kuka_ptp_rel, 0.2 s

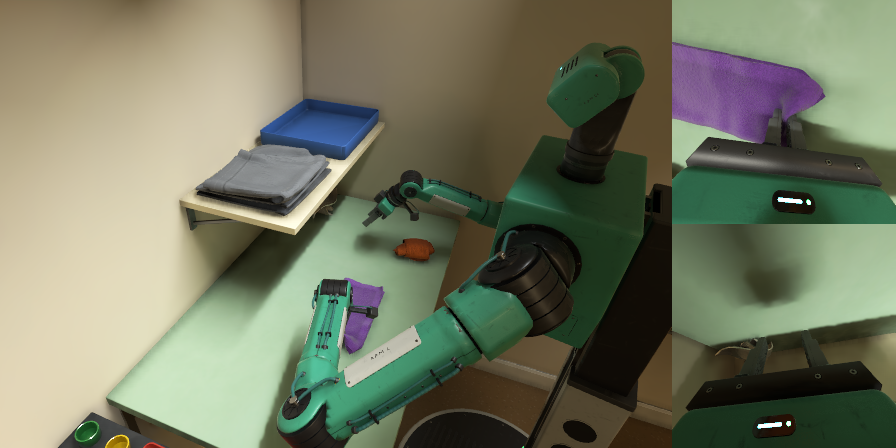R joints 13 35 -16 109 30 -72 16, 621 -311 113, 61 11 -79, -17 99 1, 50. L joints 46 41 -78 109 57 -69 76, 475 118 16, 5 -25 -97, -19 95 -26, 9. Torso joints 730. Base. Camera 63 836 953, 43 -71 -56, -85 -53 2

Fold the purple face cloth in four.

L: GRIP(6.9)
